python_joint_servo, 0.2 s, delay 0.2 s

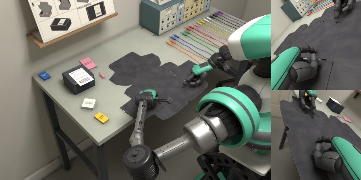R joints 34 75 -47 131 74 -38 1, 390 -134 848, -1 20 -98, 65 74 15, 0, tips 33 78 94, 28 112 120, 5 40 64, -10 37 59, -22 37 55. L joints 53 69 -64 123 74 -38 0, 437 125 848, 3 -18 -98, -64 75 -16, 0, tips 33 -78 95, 29 -111 121, 5 -40 64, -10 -38 59, -22 -37 55. Torso joints 230. Base. Camera -211 848 1862, 53 -50 -68, -69 -73 0
right.servo_j([0.592, 1.306, -0.826, 2.283, 1.286, -0.666, 0.013])
right.gripper.move(0.000)
right.move_thumb(0.033, 0.078, 0.094)
right.move_index(0.028, 0.112, 0.120)
right.move_middle(0.005, 0.040, 0.064)
right.move_ring(-0.010, 0.037, 0.059)
right.move_little(-0.022, 0.037, 0.055)
left.servo_j([0.929, 1.208, -1.117, 2.144, 1.285, -0.662, 0.007])
left.gripper.move(0.000)
left.move_thumb(0.033, -0.078, 0.095)
left.move_index(0.029, -0.111, 0.121)
left.move_middle(0.005, -0.040, 0.064)
left.move_ring(-0.010, -0.038, 0.059)
left.move_little(-0.022, -0.037, 0.055)
torso.move(0.230)
base.move(0.000, 0.000, 0.000)

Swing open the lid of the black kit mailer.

right.servo_j([0.580, 1.324, -0.834, 2.311, 1.258, -0.681, 0.041])
right.move_thumb(0.033, 0.078, 0.095)
right.move_index(0.027, 0.095, 0.125)
right.move_ring(-0.010, 0.037, 0.058)
left.servo_j([0.921, 1.222, -1.124, 2.170, 1.261, -0.681, 0.028])
left.move_index(0.027, -0.097, 0.125)
